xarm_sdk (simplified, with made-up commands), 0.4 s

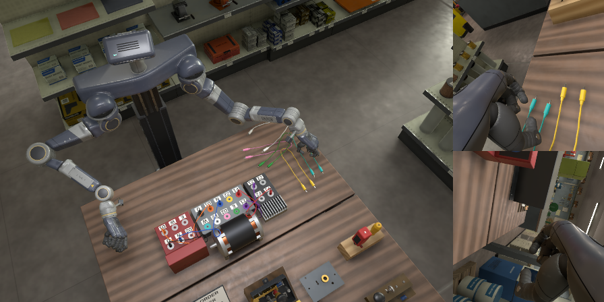R 549 -421 201, 48 -70 -53, 82 57 0, 15, tips 17 26 106, 17 68 108, 6 44 74, -10 41 66, -21 40 59. L 549 559 149, 6 -8 -99, -79 -61 0, 13, tips 17 -27 106, 17 -67 107, 7 -43 74, -10 -40 66, -22 -39 60. Base. Camera 1181 -140 1587, -50 22 -84, 48 88 -5
right.set_servo_cartesian([549.0, -420.9, 201.0, 179.9, 57.9, 124.8])
right.set_gripper_position(130)
right.move_thumb(17.4, 26.0, 106.1)
right.move_index(17.3, 67.6, 107.8)
right.move_middle(5.9, 43.8, 74.1)
right.move_ring(-10.0, 40.7, 65.5)
right.move_little(-21.2, 39.6, 59.2)
left.set_servo_cartesian([549.3, 558.6, 149.5, -179.9, -5.9, -52.4])
left.set_gripper_position(112)
left.move_thumb(17.2, -27.4, 106.3)
left.move_index(17.3, -66.7, 107.3)
left.move_middle(6.6, -43.4, 73.8)
left.move_ring(-10.0, -40.2, 66.1)
left.move_little(-21.7, -39.4, 59.6)
base.move(0.0, 0.0, 0.0)

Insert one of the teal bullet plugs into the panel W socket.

right.set_servo_cartesian([548.6, -421.1, 201.4, 179.9, 57.9, 124.8])
right.set_gripper_position(134)
right.move_thumb(17.0, 26.7, 106.4)
right.move_index(17.2, 67.9, 107.7)
right.move_middle(5.8, 43.8, 74.6)
right.move_ring(-10.0, 40.7, 65.6)
right.move_little(-20.9, 39.6, 59.1)
left.set_servo_cartesian([547.7, 590.7, 81.5, -179.7, -17.3, -29.9])
left.move_thumb(16.9, -27.5, 106.4)
left.move_index(17.0, -66.5, 107.3)
left.move_middle(6.6, -43.4, 74.0)
left.move_ring(-10.0, -40.3, 65.8)
left.move_little(-21.4, -39.4, 59.3)
base.move(0.0, -0.1, 0.0)
